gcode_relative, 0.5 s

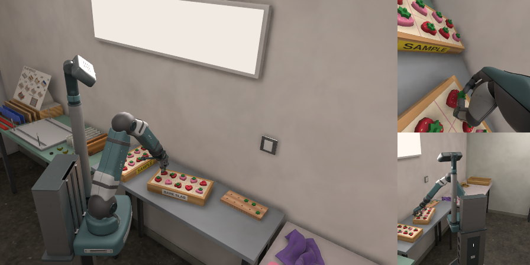R 286 494 72, 17 -4 -98, 21 98 0, 8, tips 18 30 107, 18 62 109, 6 45 63. Camera 366 -966 1081, 6 89 -46, 100 -4 6

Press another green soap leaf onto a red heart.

G91 G1 X2.5 Y0.6 Z-3.5 A0.0 B0.0 C0.0 S0.0
